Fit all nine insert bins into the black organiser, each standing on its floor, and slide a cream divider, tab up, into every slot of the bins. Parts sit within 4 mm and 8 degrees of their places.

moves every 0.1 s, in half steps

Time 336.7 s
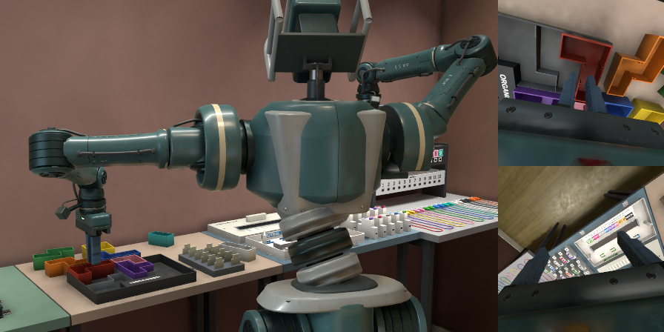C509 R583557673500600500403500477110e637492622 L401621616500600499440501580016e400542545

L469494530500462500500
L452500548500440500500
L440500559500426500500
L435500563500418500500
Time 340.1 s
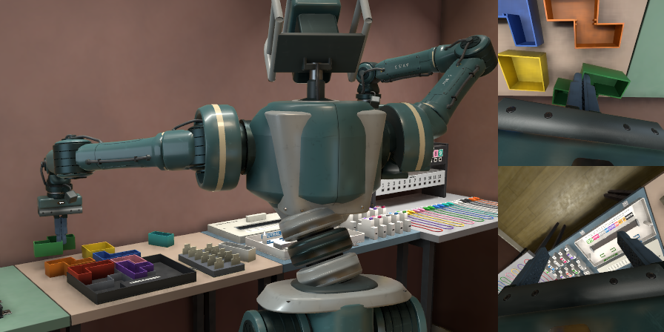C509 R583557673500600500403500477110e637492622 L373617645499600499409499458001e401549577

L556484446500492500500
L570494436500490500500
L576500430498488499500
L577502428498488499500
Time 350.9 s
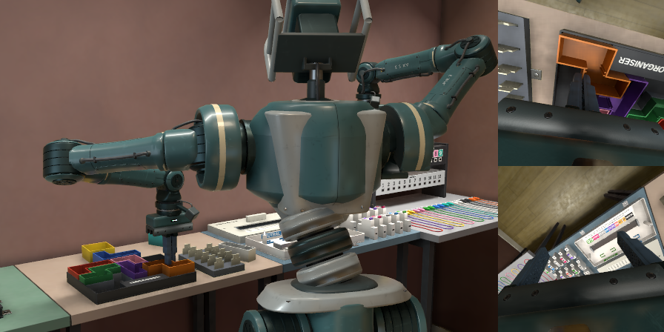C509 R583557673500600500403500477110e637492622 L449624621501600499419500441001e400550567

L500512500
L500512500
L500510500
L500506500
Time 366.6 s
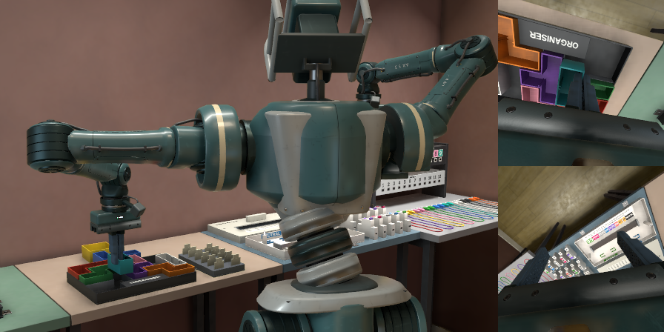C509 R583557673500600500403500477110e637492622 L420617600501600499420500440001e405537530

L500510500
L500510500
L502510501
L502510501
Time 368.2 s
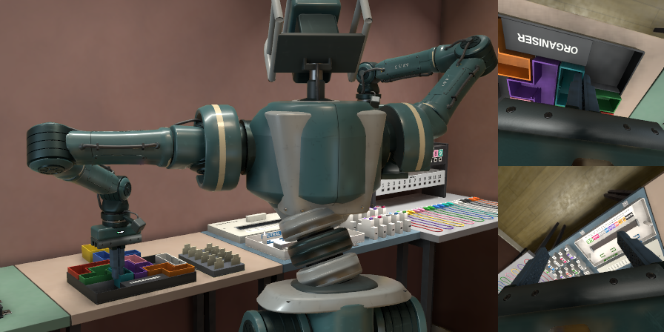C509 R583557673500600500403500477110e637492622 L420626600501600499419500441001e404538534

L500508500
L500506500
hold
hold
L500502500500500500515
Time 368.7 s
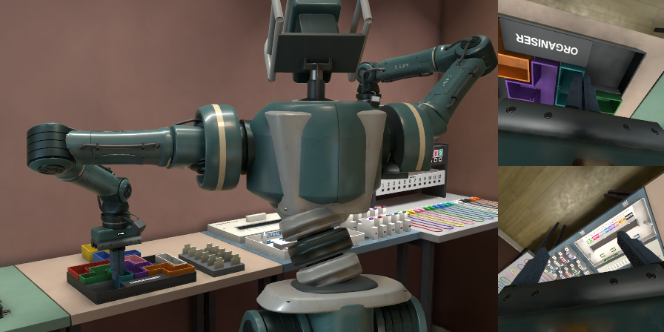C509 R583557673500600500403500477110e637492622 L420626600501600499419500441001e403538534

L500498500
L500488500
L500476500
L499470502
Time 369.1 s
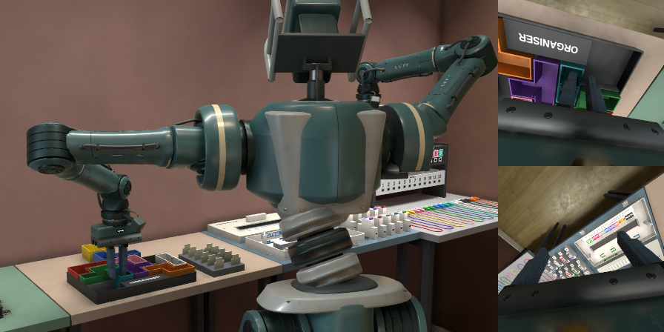C509 R583557673500600500403500477110e637492622 L420624600501600499419500441016e404538533

L496470509
L483480530
L471492553
L461500575
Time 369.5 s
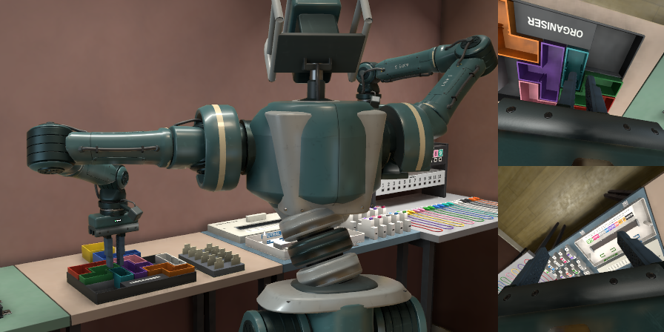C509 R583557673500600500403500477110e637492622 L417620606501600499419500441016e403539537

L452500593
L449500598
L448500595
L453500587
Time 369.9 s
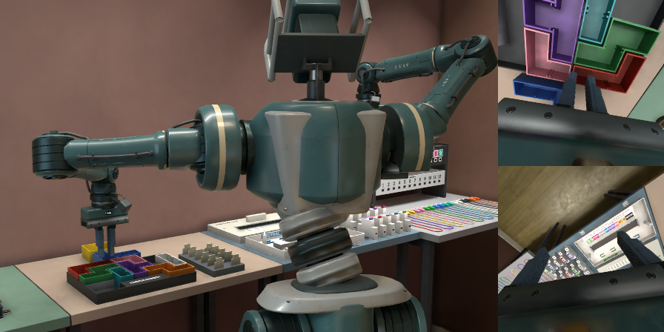C509 R583557673500600500403500477110e637492622 L406620627501600498419500441016e399545555

L462502570e498512565
L476504544e500502540
L489506521
hold
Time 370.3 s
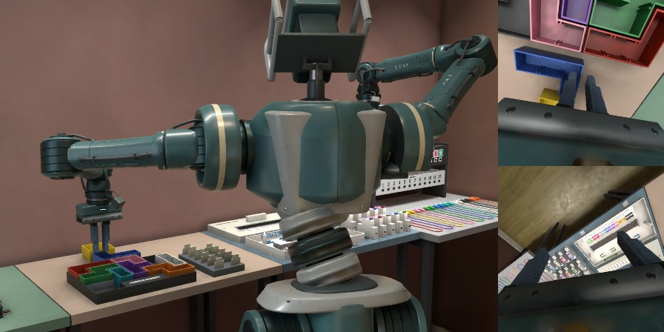C509 R583557673500600500403500477110e637492622 L400621637501600498419500441016e399547565

L497502501
hold
hold
L501514498502498501500
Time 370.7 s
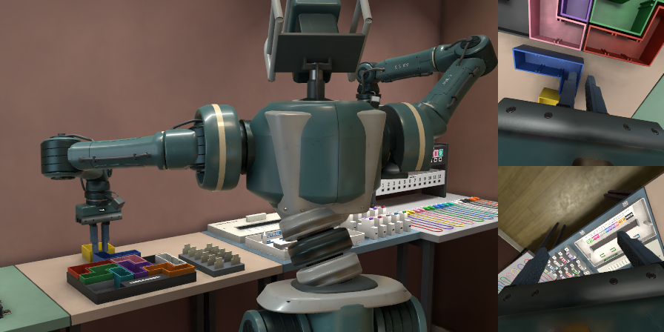C509 R583557673500600500403500477110e637492622 L400621637500600499419500441016e399547565

L501528498
L501530498
L500526500
L500516500
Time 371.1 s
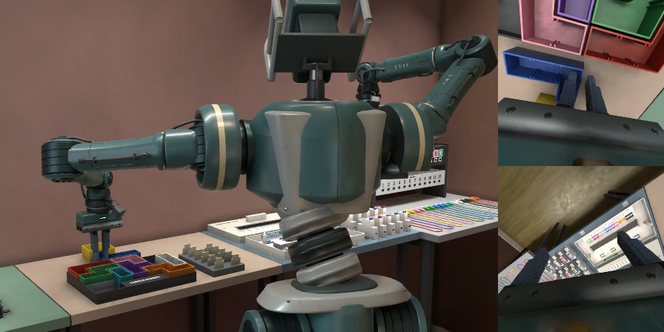C509 R583557673500600500403500477110e637492622 L400627637500600500420500440016e399549566

L500506500500500500484
hold
L500500500
hold
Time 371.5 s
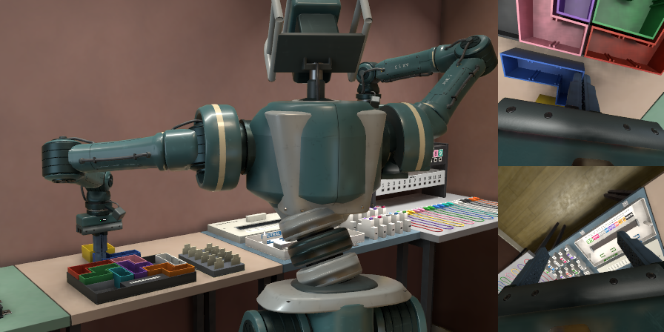C509 R583557673500600500403500477110e637492622 L400628637500600500420500440002e399549566

L500498500
L500492500
L500480500
L503460499500502500500
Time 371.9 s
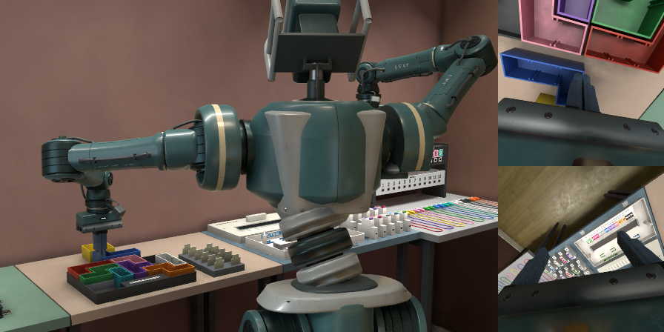C509 R583557673500600500403500477110e637492622 L400626637500600499420500440001e399548566

L504444500500508500500
L514448504500524500500
L524466506498540499500
L536482511500558500500
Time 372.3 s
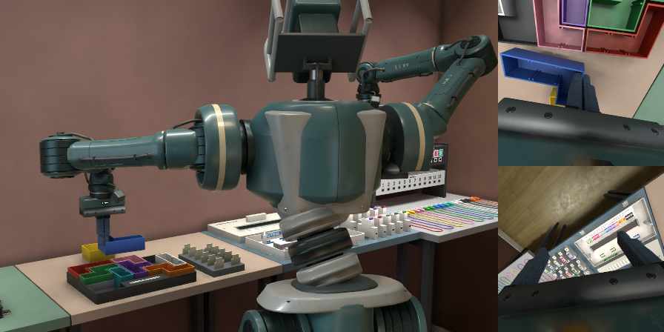C509 R583557673500600500403500477110e637492622 L403616638500600499411500455001e399546565

L543494514500574500500
L546500513500580500500
L548502514500580500500e501498517
L548500514500580500500e502498523
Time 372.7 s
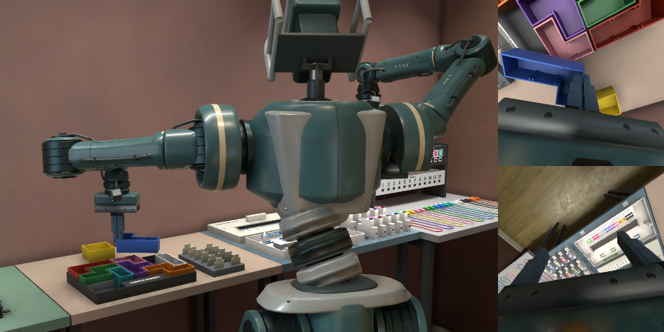C509 R583557673500600500403500477110e637492622 L413615641500600500401500511001e399547568

L548500514500582500500e503500525
L546500513500580500500
L543500514500574500500
L536500511500560500500
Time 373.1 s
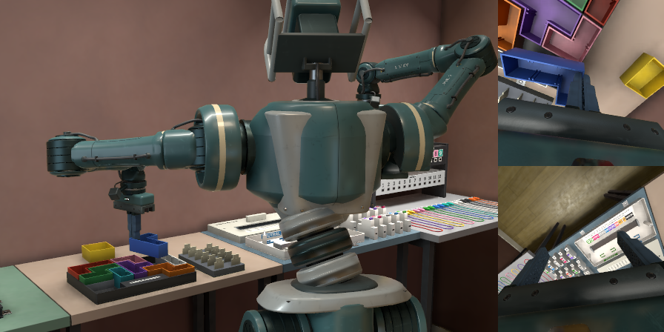C509 R583557673500600500403500477110e637492622 L423615643500600500424500565001e400547573

L526500507501544498500
L514506504499526497500
L506510502
L502508501500502500500
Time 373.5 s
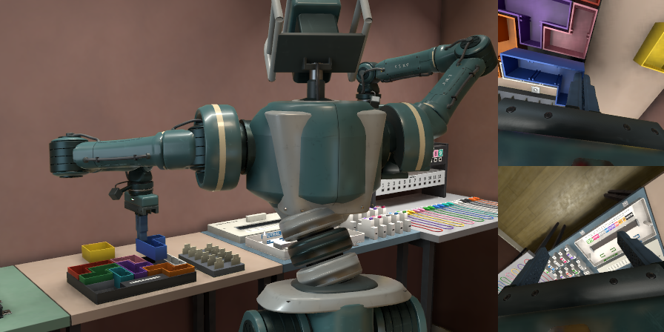C509 R583557673500600500403500477110e637492622 L427616644501600499440501580001e400548575

hold
hold
hold
L500504500
L500508500
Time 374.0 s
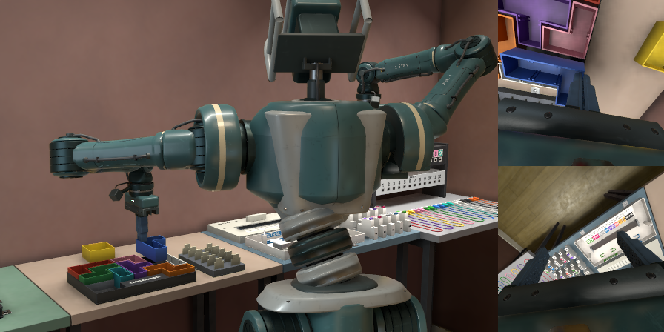C509 R583557673500600500403500477110e637492622 L427617645501600500441500580001e401548575

L500510500
L500510500
L500510500
L500510500
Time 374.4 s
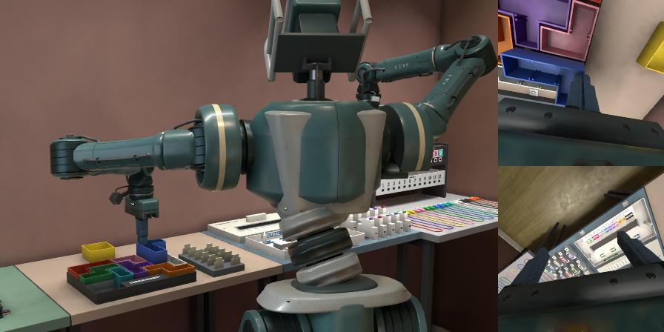C509 R583557673500600500403500477110e637492622 L427619645501600500440501580001e401549576

L500510500
L500510500
L500510500
L498510499
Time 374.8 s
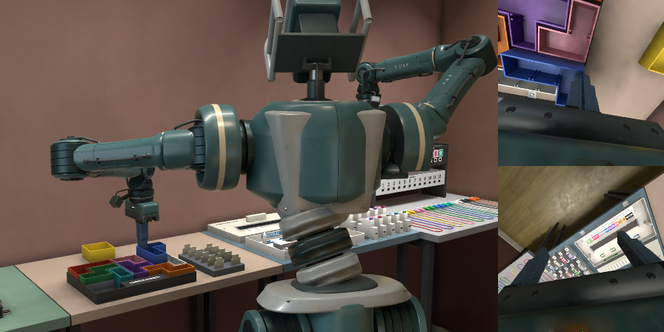C509 R583557673500600500403500477110e637492622 L427621645501600500440500580001e401550576

L498510499
L500510500
L500510500
L500510500
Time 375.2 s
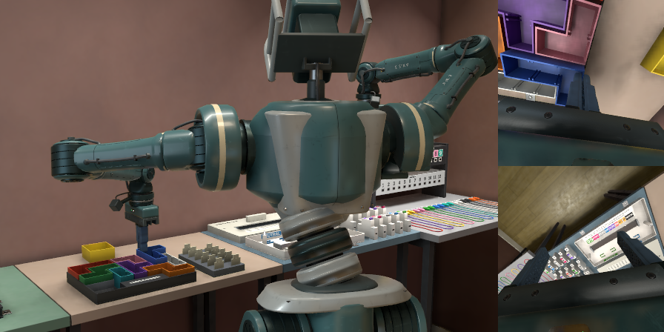C509 R583557673500600500403500477110e637492622 L427623645501600500440501580001e401550576

L500510500
L500510500
L500510500
L500510500
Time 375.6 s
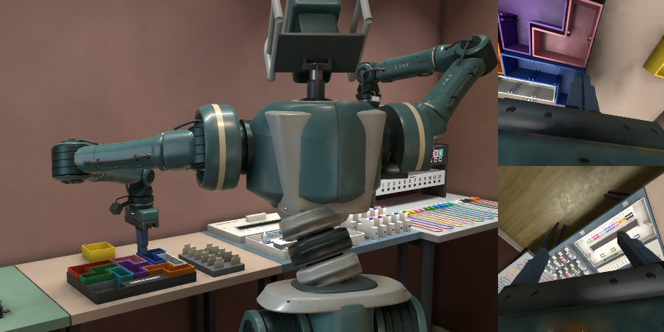C509 R583557673500600500403500477110e637492622 L427626644501600500440501580001e401551576

L500508500
L500506500
hold
hold
L500502500500500500515
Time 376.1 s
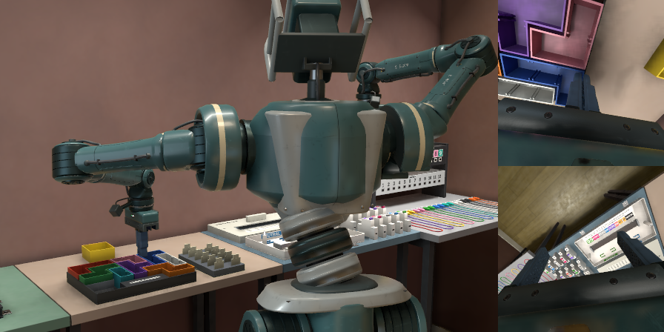C509 R583557673500600500403500477110e637492622 L427627644500600500440500580001e401551577

L500498500
L500488500
L500476500
L499470502
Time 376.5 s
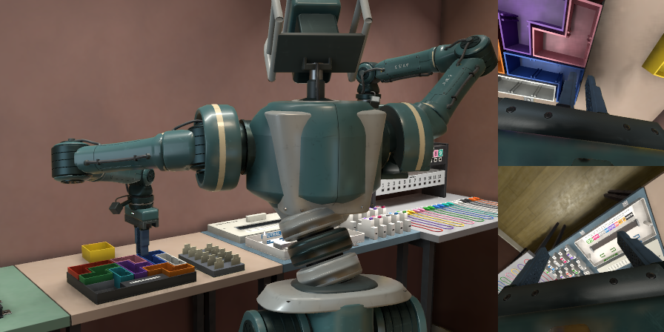C509 R583557673500600500403500477110e637492622 L427624644501600500440500580016e401551576

L492470505
L471480515500502500500
L449494527500504500500
L426500540500506500500e505498525
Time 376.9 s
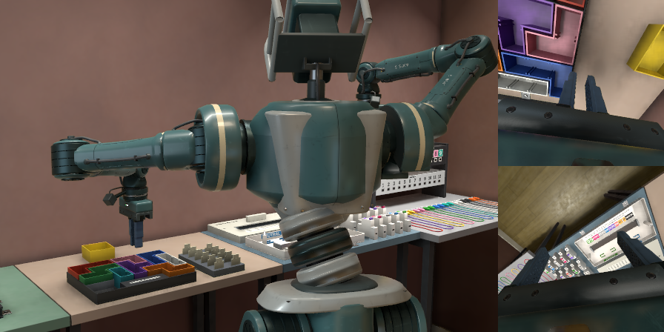C509 R583557673500600500403500477110e637492622 L421620648500600500442500581016e401550577

L412500548500506500500e508498536
L419500545500504500500e509500534
L431502536499504502500e510506535
L456504524e508502524
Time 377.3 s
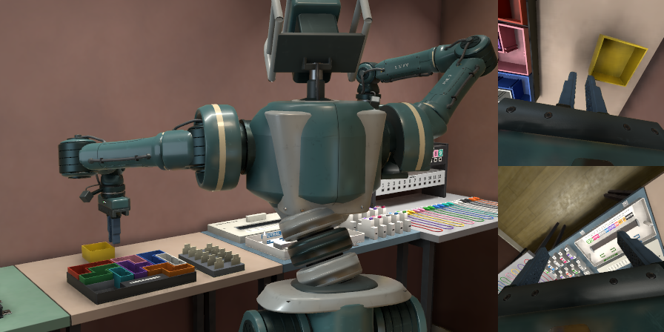C509 R583557673500600500403500477110e637492622 L404620658500600499445501583016e403550584

L481508511
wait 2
L500500500
hold
L500502500
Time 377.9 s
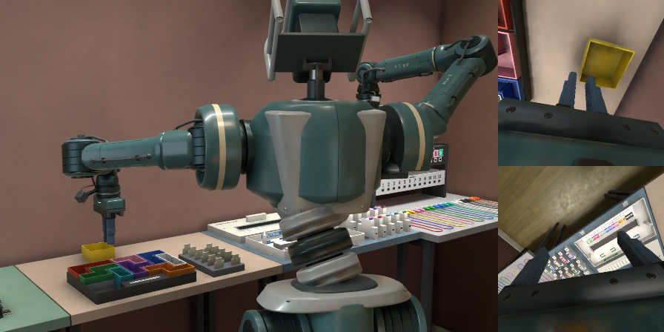C509 R583557673500600500403500477110e637492622 L401621659500600499445501583016e404550586

L500514500500502500500
L498526499
L498530499
L500526500
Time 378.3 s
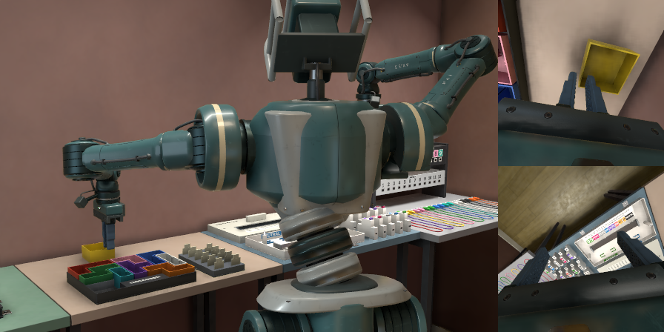C509 R583557673500600500403500477110e637492622 L401625659500600499446501584016e404552587

L500516500
hold
hold
L500500500502500501484
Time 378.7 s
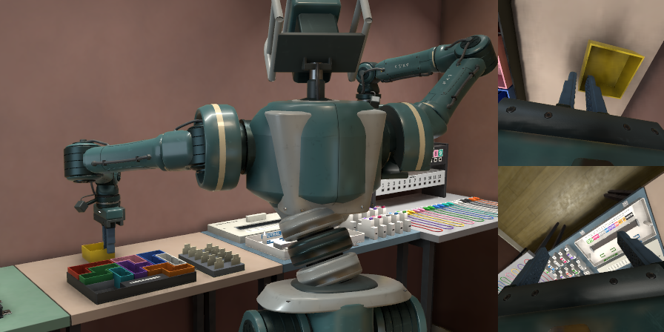C509 R583557673500600500403500477110e637492622 L401628659500600499446501584016e404553587

hold
hold
hold
L501498498
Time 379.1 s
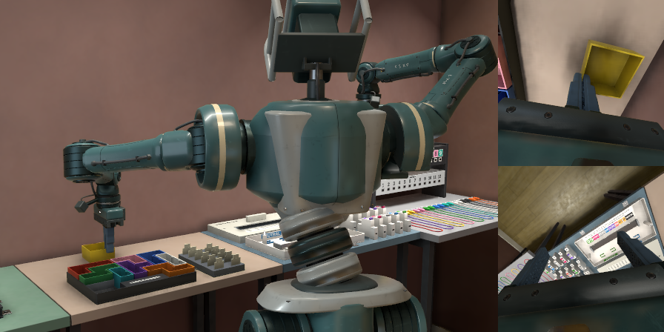C509 R583557673500600500403500477110e637492622 L401628659499600500446500584001e404553587

L503490492
L505478482
L514456457500498500500
L523440431
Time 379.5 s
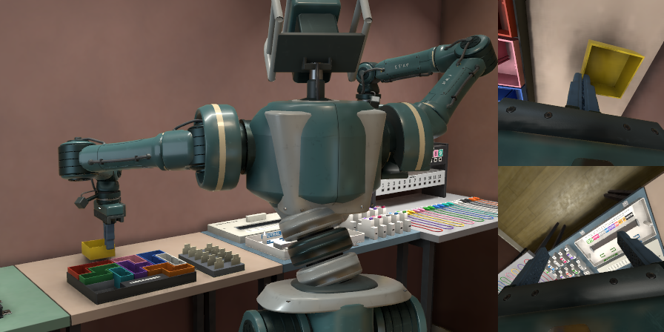C509 R583557673500600500403500477110e637492622 L402622654499600500445500584001e402550581

L529450411
L532468399499498497500
L534486396
L536496397498498499500
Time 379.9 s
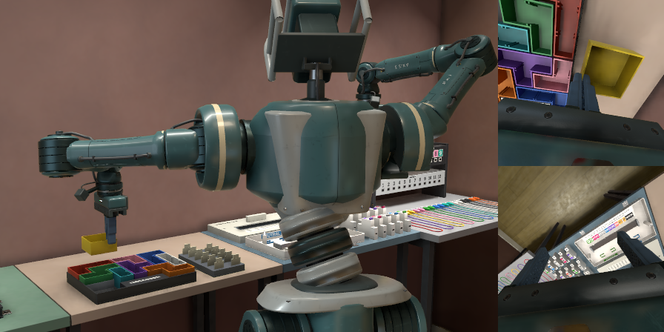C509 R583557673500600500403500477110e637492622 L409615633500600500444500583001e399545560

L536502397498496499500
L534502396
L534502396498498499500
L534500396e529474404
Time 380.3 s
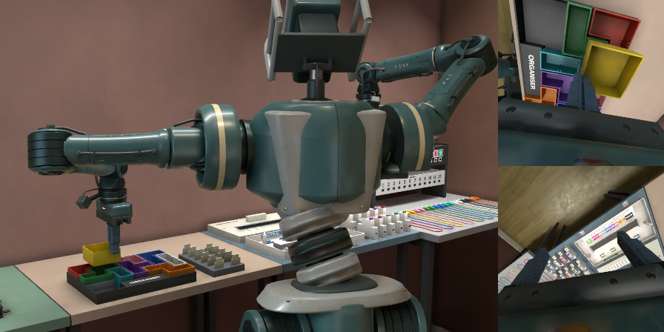C509 R583557673500600500403500477110e637492622 L416615611500600500442500582001e402540540

L533500397500498500500e539476403
L532500402e545472408
L527502418498498499500e542474427
L520502436e536482447
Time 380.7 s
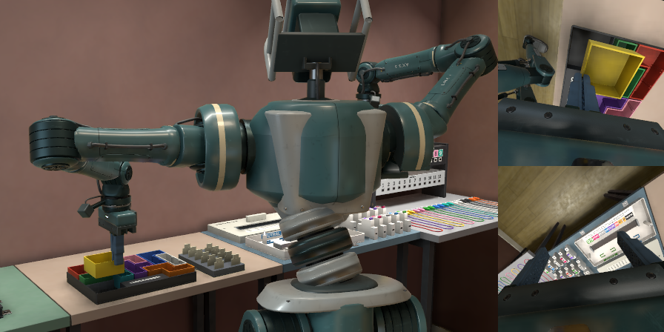C509 R583557673500600500403500477110e637492622 L423615590501600500441500581001e411534520

L511506464
L504510486
L499508497
hold
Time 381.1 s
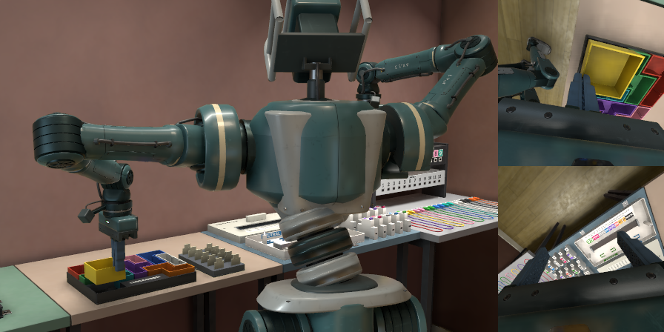C509 R583557673500600500403500477110e637492622 L424616585501600500441501581001e413533516

hold
hold
L502502501
L502504501500498500500
L502506501
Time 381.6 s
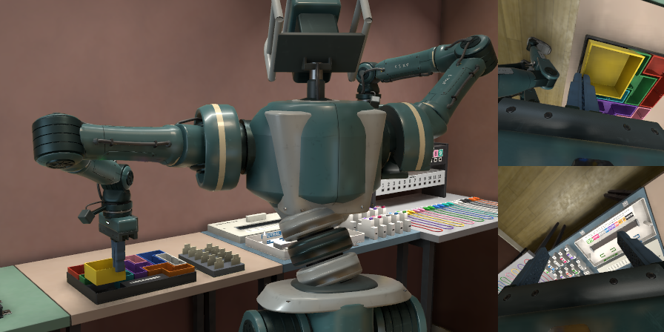C509 R583557673500600500403500477110e637492622 L424616585501600500440501580001e413533517

L502508501
L500510500
L500512500
L500512500
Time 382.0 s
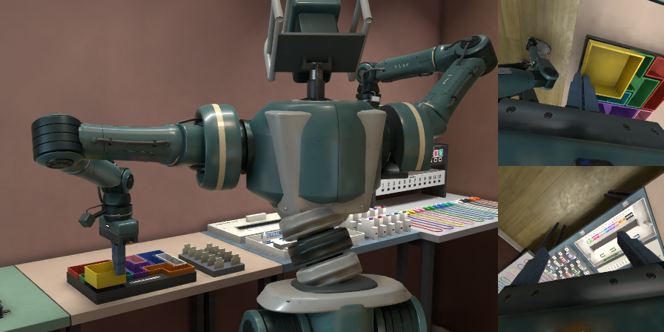C509 R583557673500600500403500477110e637492622 L424619585501600500440501580001e412533518

L499510502
L499510502
L500512500
L500512500
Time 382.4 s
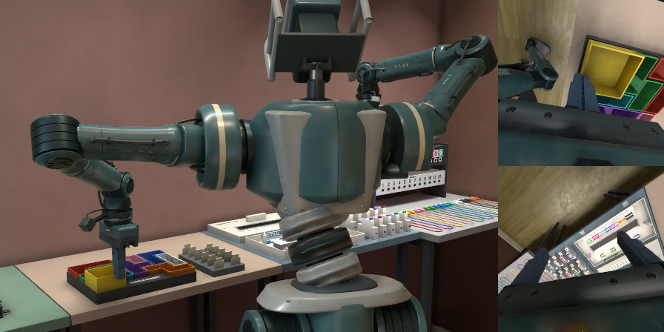C509 R583557673500600500403500477110e637492622 L424621586501600500440501580001e411533519

L500510500
L500510500
L500512500
L500512500
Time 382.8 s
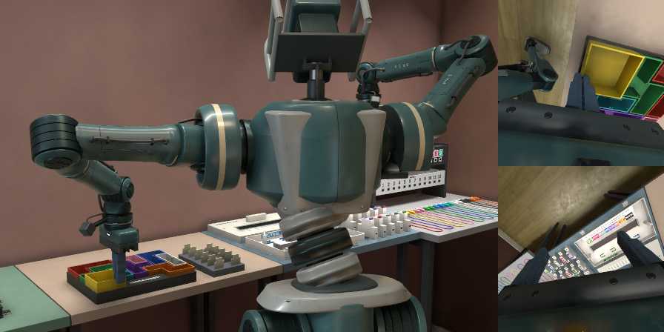C509 R583557673500600500403500477110e637492622 L424624586501600500440501580001e410533521

L500510500
L500510500
L500510500
L500508500
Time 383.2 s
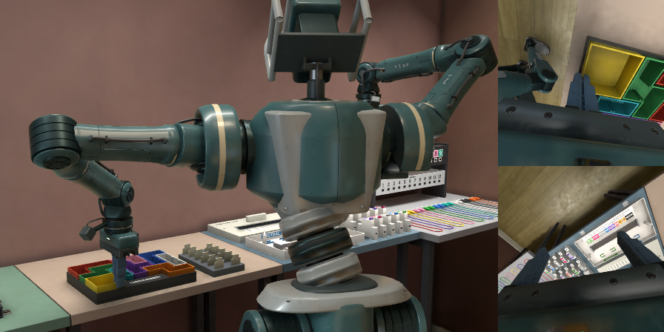C509 R583557673500600500403500477110e637492622 L424626586501600500440501580001e410534522

L500506500
hold
hold
L500502500500500500515
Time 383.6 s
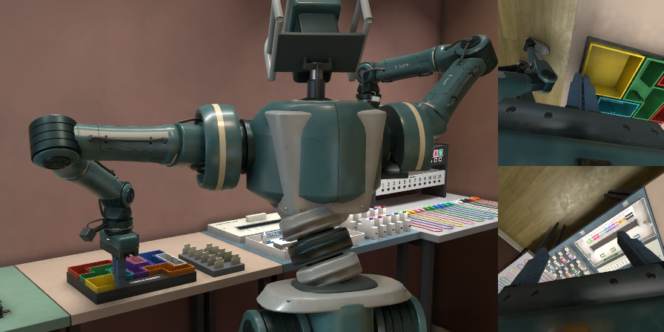C509 R583557673500600500403500477110e637492622 L424626586501600500440501580001e409534522

L500498500
L500490500
L500478500
L502462501
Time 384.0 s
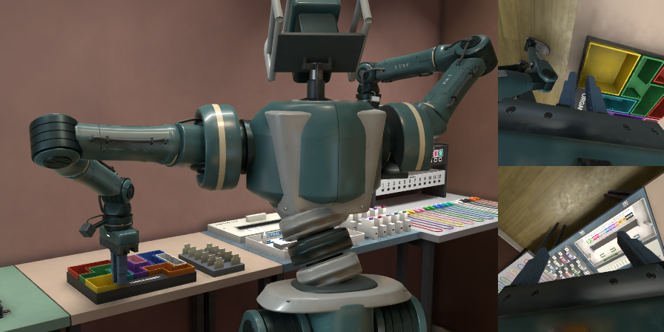C509 R583557673500600500403500477110e637492622 L424623586501600500440501580016e410533521

L506454506e512502482
L516466523
L528484545
L546496565
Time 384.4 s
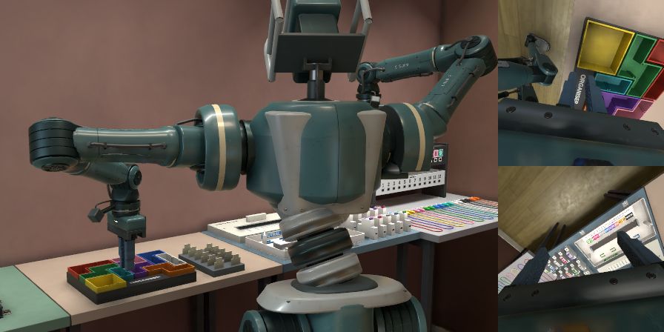C509 R583557673500600500403500477110e637492622 L429617592501600500440501580016e409535523

L560502580
L568502582
L570500579
L575500575
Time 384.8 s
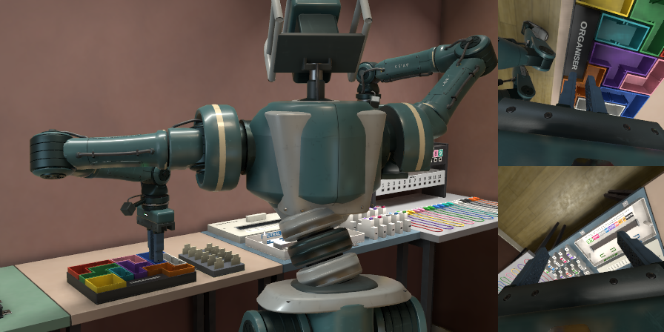C509 R583557673500600500403500477110e637492622 L444617609500600499440501580016e400543548

L580500571
L581500567e502526625
L585500564501500498500e516520627
L588500559
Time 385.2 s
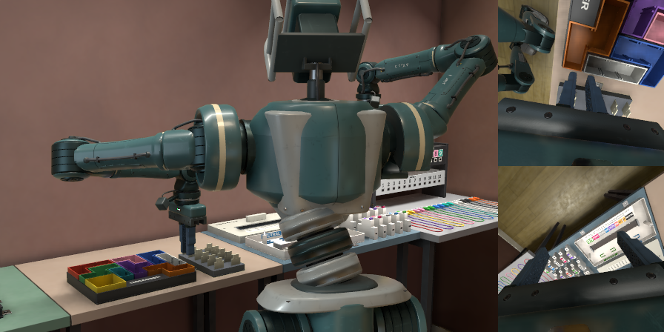C509 R583557673500600500403500477110e637492622 L462617623500600499440501580016e401550577

L592500553
L596500547
L595500545
L586500537
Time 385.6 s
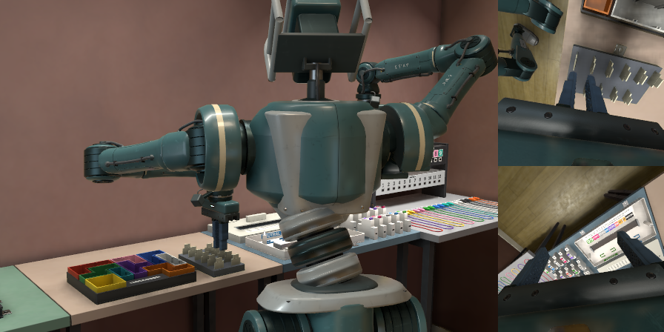C509 R583557673500600500403500477110e637492622 L482617633500600499440501580016e412555601

L571500527
L542504516
L519506508
L505506503
